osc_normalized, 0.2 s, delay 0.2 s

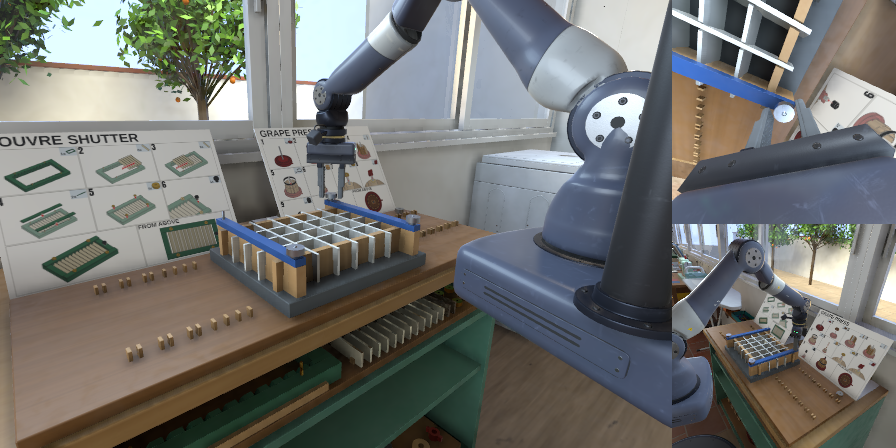R 585 176 123, 0 0 -100, 55 83 0, 34. Base. Camera -229 542 317, 87 -40 -29, -42 -91 2

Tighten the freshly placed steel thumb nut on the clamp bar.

[0.000, 0.005, 0.000, -0.002, 0.002, 0.175, 0.38, 0.000, 0.000, 0.000]
